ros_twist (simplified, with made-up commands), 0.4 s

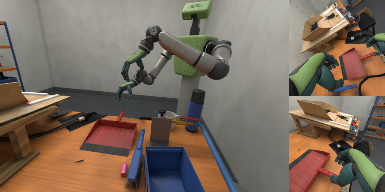R 619 -40 152, 36 42 -83, 81 -59 4, 44, tips 15 18 125, 21 76 125, 4 77 125, -12 77 122, -27 79 109. L 645 137 333, -7 11 -99, -88 45 11, 44, tips 15 -18 124, 21 -76 125, 4 -77 125, -12 -77 122, -27 -79 109. Camera 976 689 477, -55 -76 -34, -82 57 5

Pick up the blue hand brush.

right_twist: {linear: {x: 0.030, y: 0.022, z: -0.080}, angular: {x: -0.20, y: 0.23, z: -0.17}}
right_gripper: {position: 0.044}
right_thumb: {thumb_x: 0.000, thumb_y: 0.000, thumb_z: 0.000}
right_index: {index_x: 0.000, index_y: 0.000, index_z: 0.000}
right_middle: {middle_x: 0.000, middle_y: 0.000, middle_z: 0.000}
right_ring: {ring_x: 0.000, ring_y: 0.000, ring_z: 0.000}
right_little: {little_x: 0.000, little_y: 0.000, little_z: 0.000}
left_twist: {linear: {x: 0.043, y: 0.033, z: -0.207}, angular: {x: 0.54, y: 0.25, z: -0.48}}
left_gripper: {position: 0.044}
left_thumb: {thumb_x: 0.000, thumb_y: 0.000, thumb_z: 0.000}
left_index: {index_x: 0.000, index_y: 0.000, index_z: 0.000}
left_middle: {middle_x: 0.000, middle_y: 0.000, middle_z: 0.000}
left_ring: {ring_x: 0.000, ring_y: 0.000, ring_z: 0.000}
left_little: {little_x: 0.000, little_y: 0.000, little_z: 0.000}
